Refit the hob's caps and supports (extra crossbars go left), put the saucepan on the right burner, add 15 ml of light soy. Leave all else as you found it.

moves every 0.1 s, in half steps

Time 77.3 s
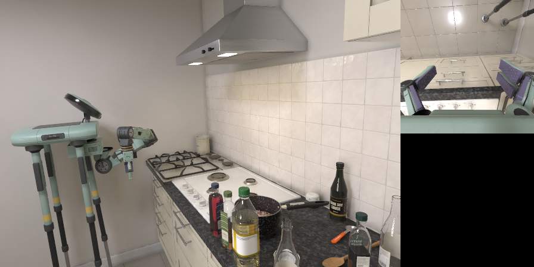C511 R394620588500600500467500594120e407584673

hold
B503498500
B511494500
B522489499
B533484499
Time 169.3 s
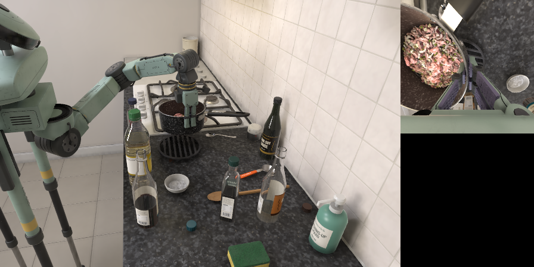C531 R493633494506600505533503406003e417604535

R514494597506514499500e475502513
R517494600506514499500e485508511
R522494599506514501500e490504506
R522496595506512499500e497504503
R521496582504510499500e502504500
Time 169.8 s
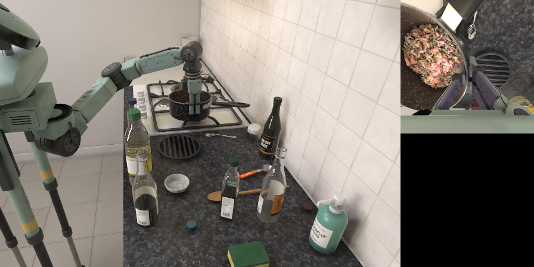C531 R498633520506600504520503402003e413607538

R519494572504510499500e502500498
R515494552506508499500e505494495
R513492535
R508492520506502499500
hold
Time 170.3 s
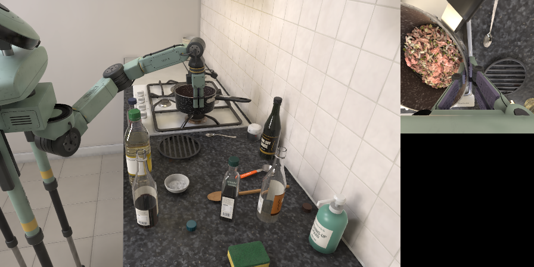C531 R502633534506600504514503401003e415607537

hold
R498494498
R498494498507500497500
hold
R502498500506500499500
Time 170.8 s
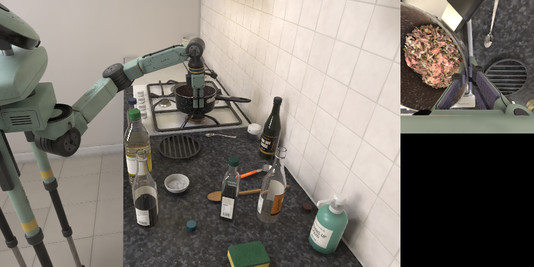C531 R502633534507600506513505401003e414607538

R503504503510500500500
R504512501510500500500
R500518498
R498520500
R498514502
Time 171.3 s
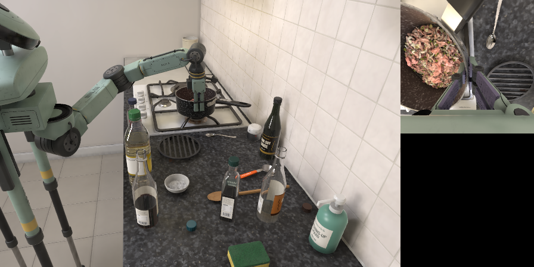C531 R502638534506599509513508401003e414609539

R500510500
R500508498
R500508498
R498508500e498500502
R498506500e493500503
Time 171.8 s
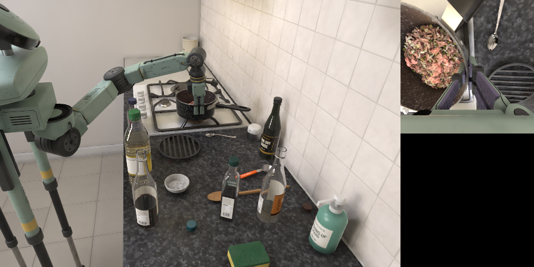C531 R502641534506599510513509401003e414611539

Re498500502
hold
R500504502502500500500
R500496500504500499500
hold
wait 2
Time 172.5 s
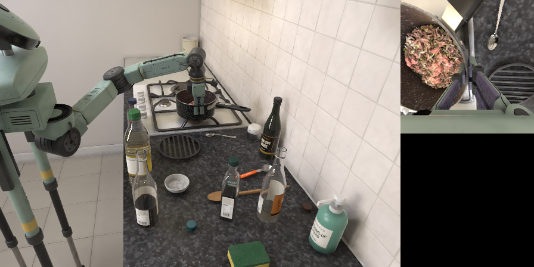C531 R502641534506599510513509401003e414611539

hold
R500494500
hold
hold
hold
R498500500500500500530
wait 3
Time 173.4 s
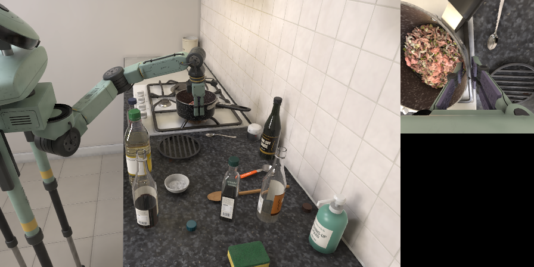C531 R502641534506599510513509401022e414611539

hold
hold
hold
hold
R500490500
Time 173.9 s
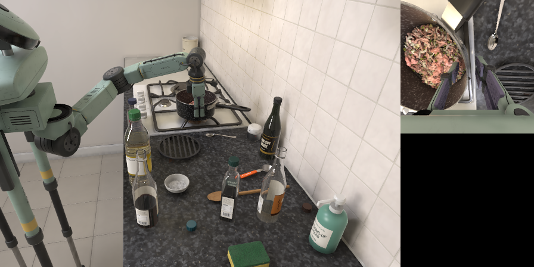C531 R502641534506599510513509401036e414611539

R500462500498500502500
R500434502496498499540
R495418503495494495540e501460484
R489416502490486492540e488464489
R482434500481478486540e474482505
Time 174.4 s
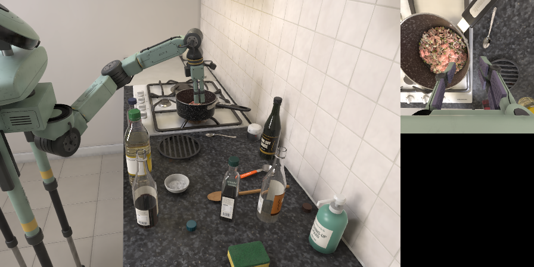C531 R501622534511599504521502402054e414603536

R479460504476470478538
R474470507471462475500
R468470505465458472500
R466470505464456470500e419538536
R462472506461454471500e415540533
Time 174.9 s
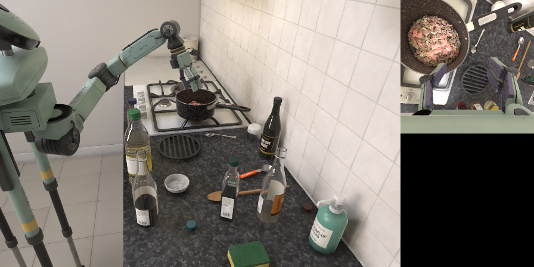C531 R492613535539591484551465422087e397609544

R456476507458454477500e416546527
R451482508457458482500e420552522
R449488509457462489500e427548515
R449490507459464491500e432544510
R456494505466472495500e448536505
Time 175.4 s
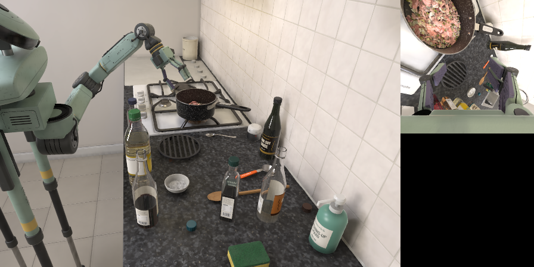C531 R479609537560575472566434465087e376622549

R464496505472478496500e459526501
R474498505478484497500
R483498504486490499500
R491500502494494501500
R498500500498498500500
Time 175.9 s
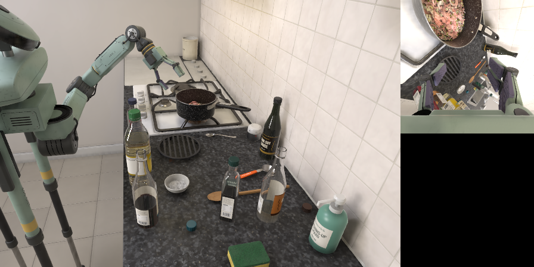C531 R474609538564570469568429483087e368627549

hold
hold
Re510506502
Re527528506
Re550552507
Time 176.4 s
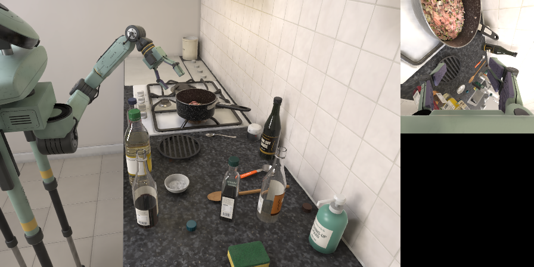C531 R474608538565569468568429483087e371630550

hold
hold
Re593560496
hold
R486506507494494499500
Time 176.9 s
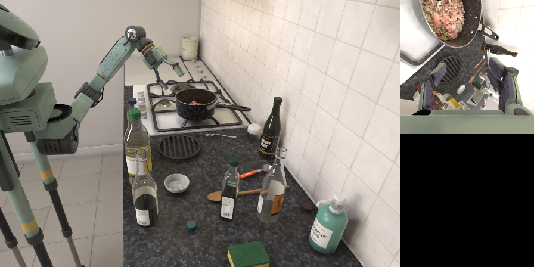C531 R474609538565569468568429483087e375634550

R463512519486484497500
R440518530478474495500e539620492
R429524536471468494500e596662480
R426536539464464494500
R414532539462464494500
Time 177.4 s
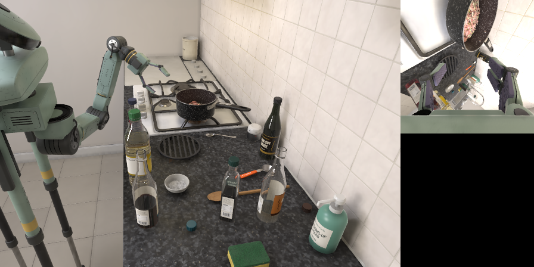C531 R456615547577557472563425521087e380662547

R408526537462466494500
R410532536459466493500
R413532532457468491500
R410532530455470488500e444566457
R410532528454472488500
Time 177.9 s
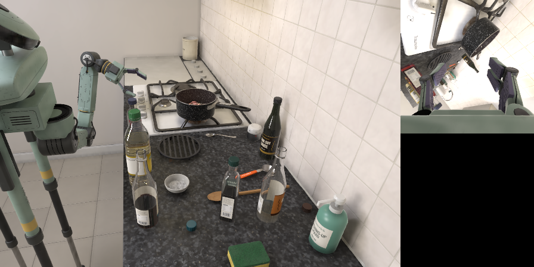C531 R430624556590539479542438567087e364682537

R411532526452472487500
R416530521452476487500
R414530518452478487500
R415530516452480487500
R417530513454482486500
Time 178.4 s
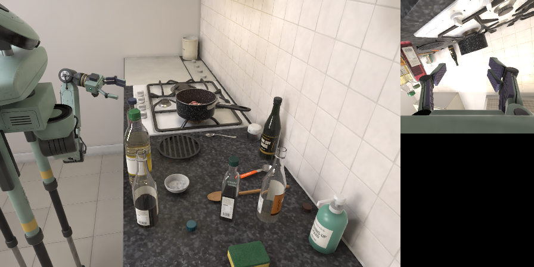C531 R406632561598518488517473595087e356697523

R428528509458486487500e469534452
R439522507464490488500e470526457
R454516504473492490500
R465512503479494491500
R479508502487498495500
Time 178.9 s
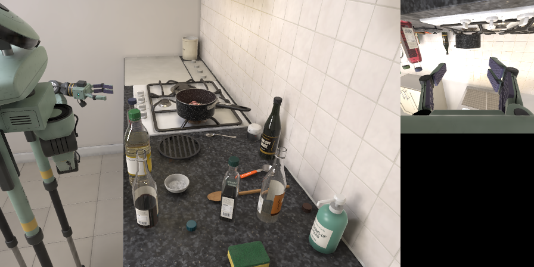C531 R392637562600505493507499600087e351704513

hold
hold
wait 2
B500497500
B500494500
B500492500
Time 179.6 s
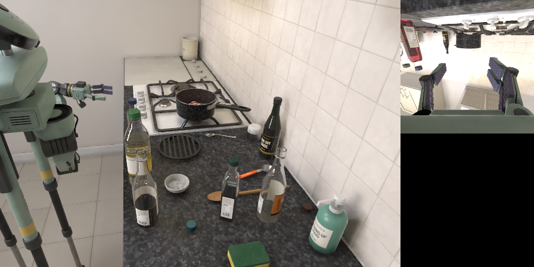C531 R392637561600505493507500600087e351704512

B500490500
B500487500
B499484500
B499481500
B500479500
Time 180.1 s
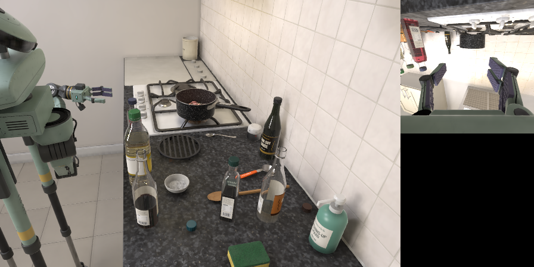C531 R394637554600505493507500600087e352704504

B500477501
B500475501
B499473500
B499470500
B500469500
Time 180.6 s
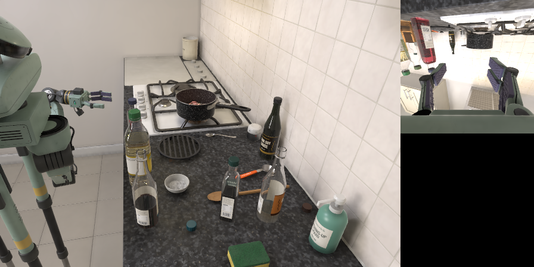C531 R397637540600505493507500600087e355704490

B500466500
B499464500
B499463501
B500463501
B500460500
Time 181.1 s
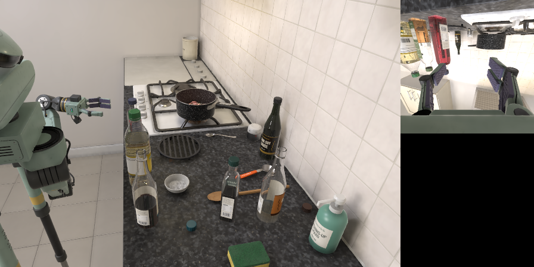C531 R401637521600505493507500600087e360704471

B499458500
B499458500
B499458500
B499456500
B499455501
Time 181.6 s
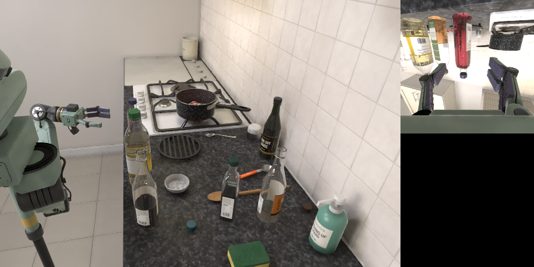C531 R406637498600505493507500600087e365704448

B500455501
B500456500
B499455500
B499454501
B499454501
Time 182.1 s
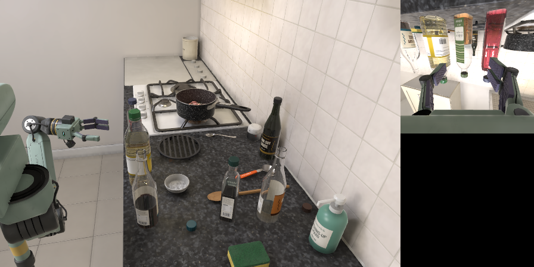C531 R411637474600505494506500600087e370704424

B499455500
B499456500
B499456500
B500458500
B500457501
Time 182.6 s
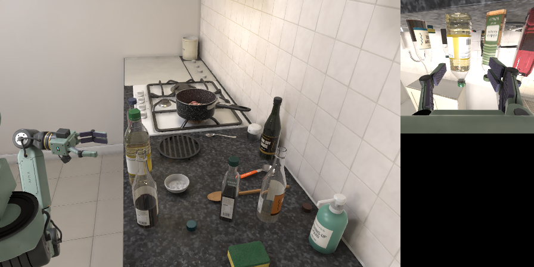C531 R417637450600505494506500600087e375704400

B499459501
B499460500
B499461500
B500462500
B500465500
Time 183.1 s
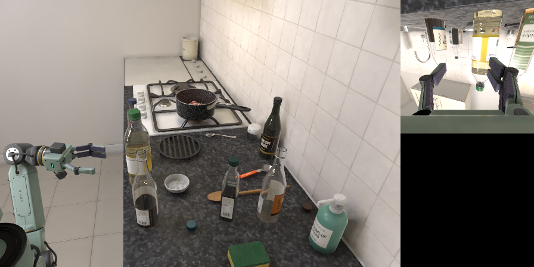C531 R421637429600505494506500600087e380704379

B499467500
B499468501
B499471501
B500473500
B500474500
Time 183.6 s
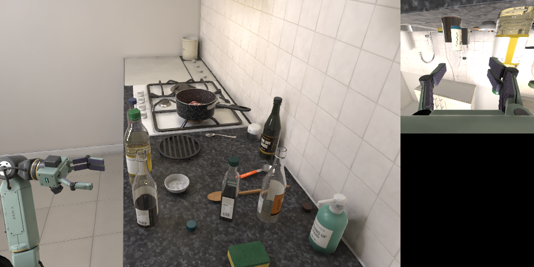C531 R425637412600505494506500600087e384704362

B500476500
B499479500
B499482500
B500484500
B500486500
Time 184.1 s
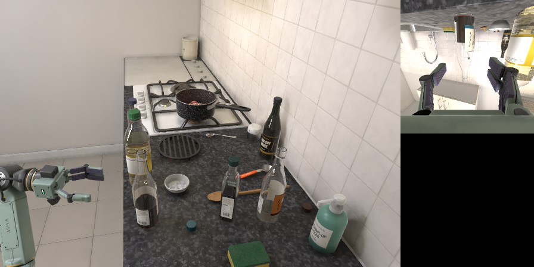C531 R427637401600505494506500600087e386704352

B500488500
B500492500
B500495500
B500497500
hold
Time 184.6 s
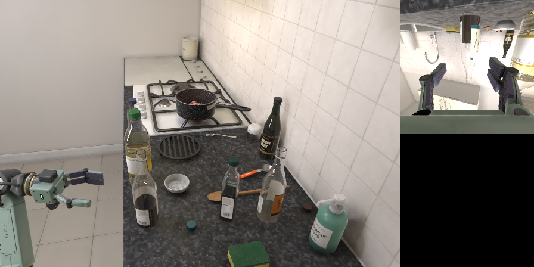C531 R428637397600505494506500600087e387704347

hold
hold
R536504502
R573506503
R589508505
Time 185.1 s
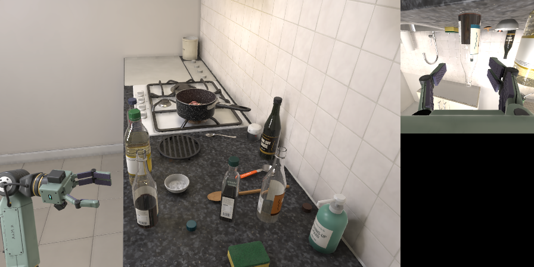C531 R436638398600505494506500600087e391706347

R585508504500500500500
R582508501
R572506499500500500500
R556504496e515506497
R544502497
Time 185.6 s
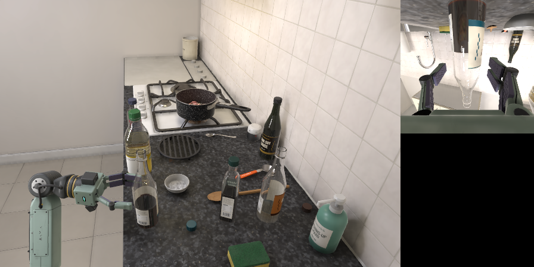C531 R457640398600505493507500600087e398708347

R537500498
R533500497
R519500498
hold
hold
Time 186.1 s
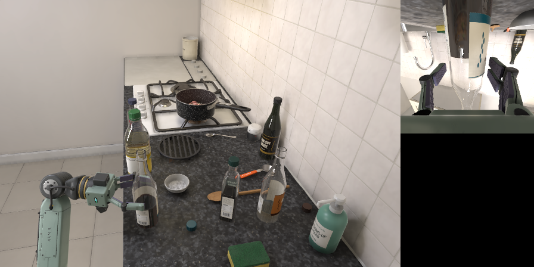C531 R464640398600505493507500600087e401709347

R498500502500500500460
R500500500500500500460
R500500500500500500460
R500500500500500500460
R500500500500500500460
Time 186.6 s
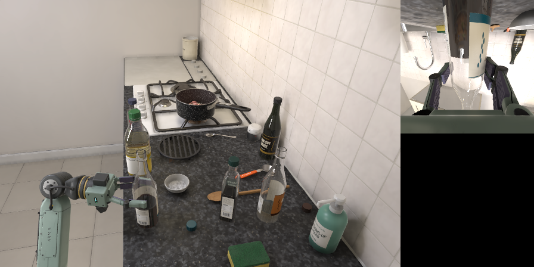C531 R464640398600505493507500600066e401709347

R500500500500500500460
R500500500500500500490
R500500500500500500490
R500500500500500500490
hold
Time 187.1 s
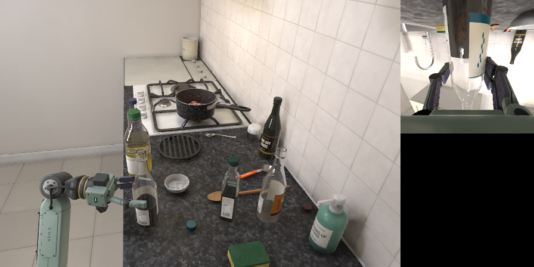C531 R464640398600505493507500600066e401709347

hold
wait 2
R489476502
R480448506502498502500
R485430511507492508500
R500424520512486513500e473438558
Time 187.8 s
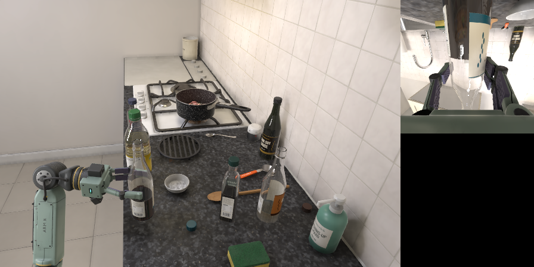C531 R461631399600509496504498600066e398702354

R527424535517480518500
R550430545518478520500
R567442551518482520500
R580452558516482520500
R585466559515484517500e527430547
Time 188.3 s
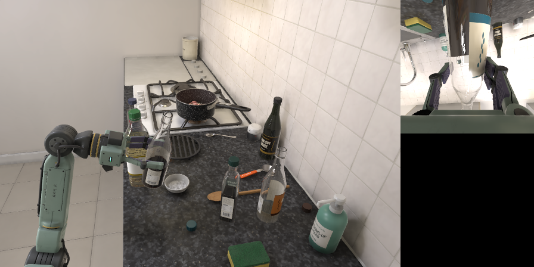C531 R475614412595527515490482598066e398680372

R587476560513486515500e530436539
R585484559513488515500
R587488560513488515500
R587494560512488513500
R587500560510490512500
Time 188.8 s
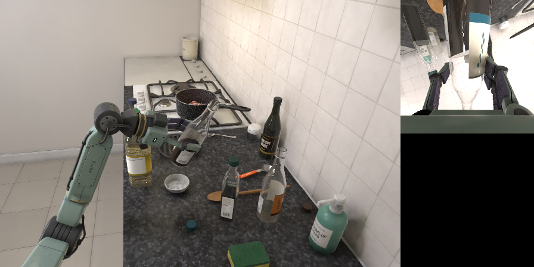C531 R499610428588539529483469594066e409664381

R589506562509490514500e548450514
R585510561512490513500e546450512
R585516563512492513500
R580522564509492514500
R578528566509492514500
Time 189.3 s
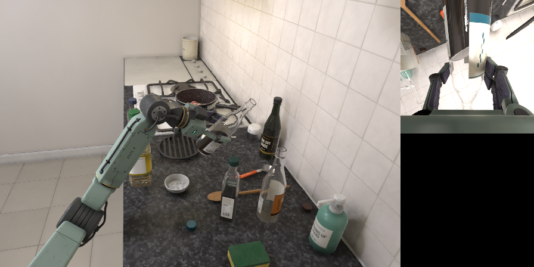C531 R522614446579547538481459589066e424650384

R574536567511492515500
R565548569511492515500
R555558569511492515500
R533568566513494517500
R511570555514494521500
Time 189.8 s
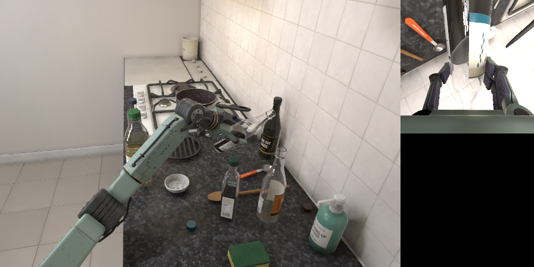C531 R538628465570554547483448584066e440641382

R494564538514496528500e517490498
R488548518516498532500e508488500
R481538510515500534500e506490499
R482532506512500529500e502492500
R487526503511500525500
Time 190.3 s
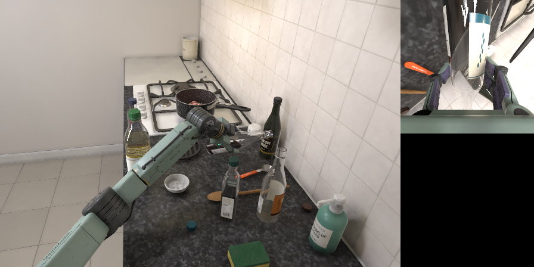C531 R535642471552564556498435576066e442639381

R489522502509500523500
R494520501509500523500
R496520501508500520500
R496516501507500516500
R496510501506500511500
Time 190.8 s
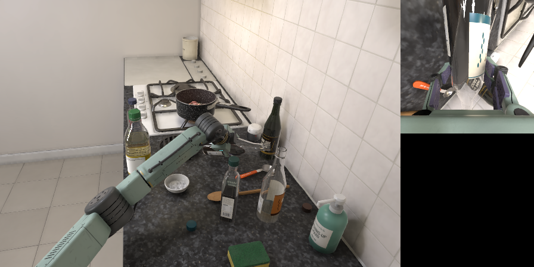C531 R534648472539569561511431571066e444639381

R496508499506500511500
R498506498506500511500
R498504498506500510500
R498504500504500509500
R498502500
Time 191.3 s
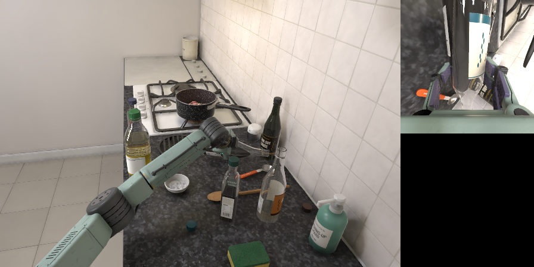C531 R533651472533569564517429568066e446639380

hold
hold
hold
hold
hold
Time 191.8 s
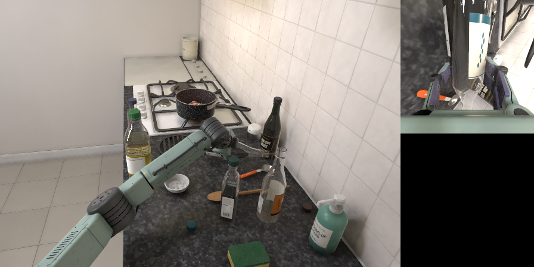C531 R533651472532570564518429568066e446638380

hold
hold
hold
hold
hold
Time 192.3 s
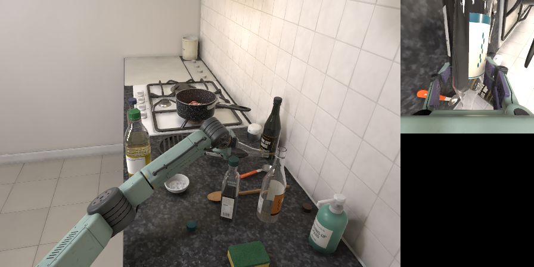C531 R533651472532570564518429568066e446638380

hold
hold
hold
hold
hold
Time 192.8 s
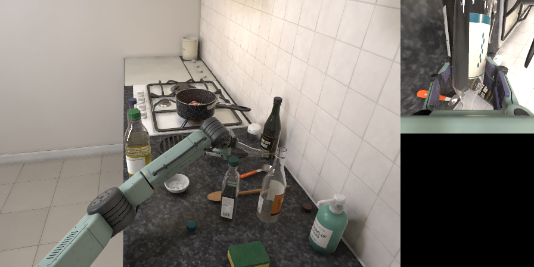C531 R533651472532570564518429568066e446638380

R503502505
R507508508502500502500
R505506505
R502500500503500503500
R498498498
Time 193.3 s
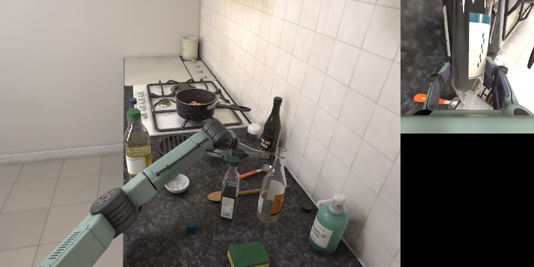C531 R534653474532569565519429568066e448638379

R498500498501500504500
R498500500503500505500
R500498500503500505500
R498500500503500505500
R500498498503500505500
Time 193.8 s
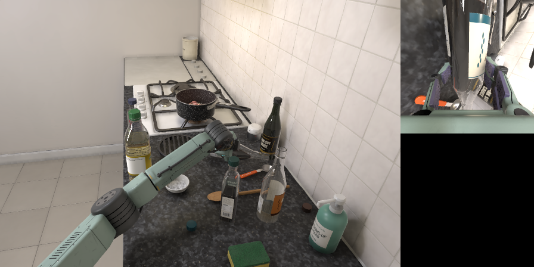C531 R534654474529569566521428566066e449638379

R500496498503500505500
R500492500501500504500
R498490500501500504500
R498492498503500505500
R498492498
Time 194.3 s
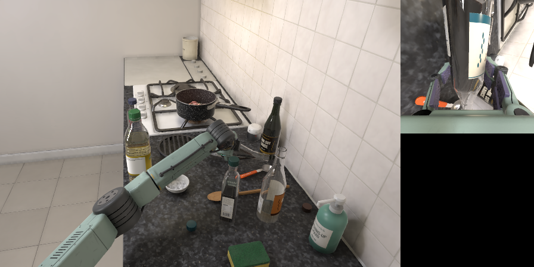C531 R534653473526570567524428565066e450637379

R500494500502500502500
R500494500
R500494498
hold
hold
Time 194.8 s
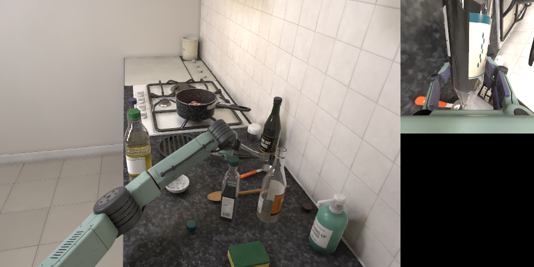C531 R534653474526570567525428565066e451636378

hold
hold
hold
R498494498
hold
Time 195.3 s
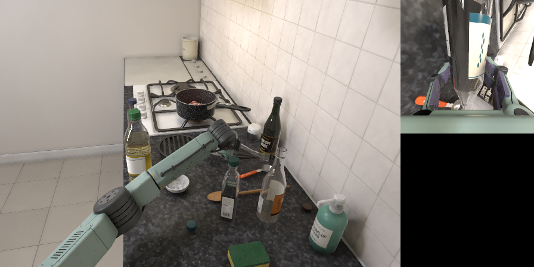C531 R534653473526570567525428565066e450636378

hold
hold
hold
hold
hold
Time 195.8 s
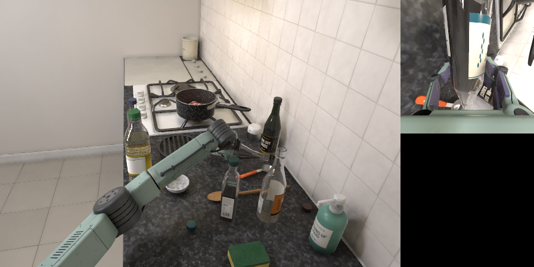C531 R534652473526570567525428565066e450636378

hold
R498496500502500502500
hold
R500494498
hold
